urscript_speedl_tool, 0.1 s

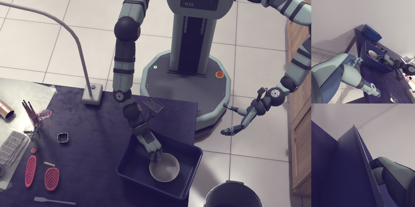R 24 1401 564, 12 89 -44, 59 -42 -69, 0, tips 13 32 104, 20 43 105, 5 44 105, -9 36 47. L 275 1315 690, -97 17 16, 10 -30 95, 81, tips 13 10 103, 18 -89 104, 3 -89 105, -11 -90 102. Camera 1434, 1 87 50, 100 -2 0

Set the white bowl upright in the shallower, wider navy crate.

speedl(in_tool([0.003, -0.010, 0.013, 0.00, 0.00, 0.00]), a=5) # right
rq_move(255) # right
set_thumb([-0.001, -0.018, 0.010]) # right
set_index([0.000, 0.000, 0.000]) # right
set_middle([0.000, 0.000, 0.000]) # right
set_ring([0.000, 0.000, 0.000]) # right
speedl(in_tool([0.000, 0.000, 0.000, 0.00, 0.00, 0.00]), a=5) # left
rq_move(0) # left
set_thumb([0.000, 0.000, 0.000]) # left
set_index([0.000, 0.000, 0.000]) # left
set_middle([0.000, 0.000, 0.000]) # left
set_ring([0.000, 0.000, 0.000]) # left
